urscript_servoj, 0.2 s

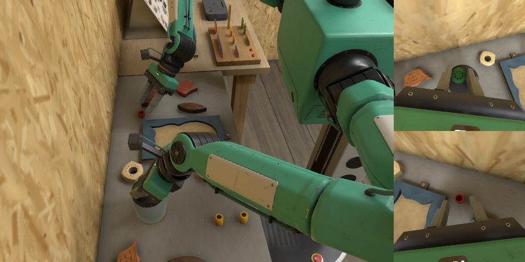R joints 104 31 -120 122 43 -51 -98, 559 -38 47, 55 33 -76, 53 -85 1, 44. L joints -31 112 21 130 -112 38 46, 536 327 124, 59 -21 -78, -35 -94 -1, 31. Torso joints 592. Camera 426 751 729, -3 -70 -71, -100 3 0
servoj([1.8092, 0.5428, -2.0879, 2.1371, 0.7496, -0.8835, -1.7128]) # right
rq_move(153) # right
servoj([-0.5361, 1.9619, 0.3643, 2.2726, -1.9536, 0.6598, 0.8088]) # left
rq_move(182) # left
set_torso([0.592])

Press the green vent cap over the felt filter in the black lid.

servoj([1.8090, 0.5419, -2.0885, 2.1334, 0.7523, -0.8805, -1.7154]) # right
servoj([-0.5669, 1.9641, 0.3684, 2.2692, -1.9869, 0.6471, 0.8311]) # left
rq_move(255) # left
